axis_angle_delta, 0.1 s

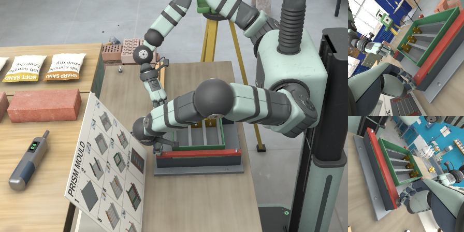R 452 -94 83, 0 0 -100, -43 90 0, 0, tips 13 43 98, 19 49 103, 5 48 102, -8 34 51. L 458 113 79, 2 -1 -100, 9 100 -1, 1, tips 21 -30 103, 20 -54 107, 4 -35 99, -8 -34 50. Base. Camera 346 1166 1065, 4 -78 -63, -100 -1 -5

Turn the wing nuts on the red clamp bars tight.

right position: 0.2 -0.2 -0.4; rotation: -0.01 -0.02 -1.00 9.5; thumb: 0.0 -0.3 0.2; index: -0.1 -0.2 0.0; middle: 0.0 -0.1 0.0; ring: 0.0 0.1 -0.1
left position: -0.7 0.0 -0.3; rotation: 0.06 0.05 -1.00 15.8; gripper: 0.0; thumb: -0.8 -2.6 -1.2; index: -0.4 2.4 -1.0; middle: 0.0 0.2 -0.1; ring: 0.0 0.0 -0.2
base: 0.0 0.0 0.0
